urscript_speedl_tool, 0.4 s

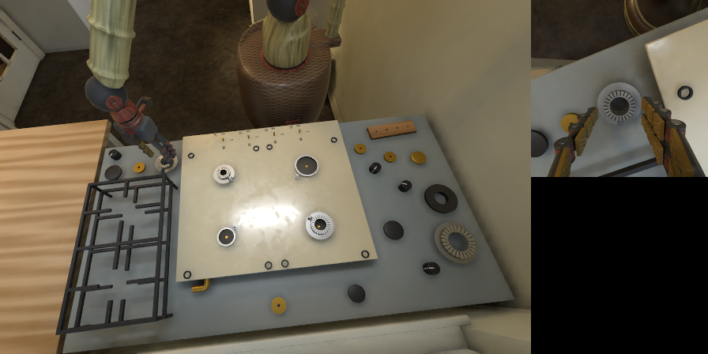R -380 680 409, 0 100 0, 98 0 -22, 65. Base. Camera 747, -3 91 42, 100 4 0

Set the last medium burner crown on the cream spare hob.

speedl(in_tool([0.000, 0.000, 0.063, 0.00, 0.01, 0.00]), a=5)
rq_move(167)
set_base([0.000, 0.000, 0.000])
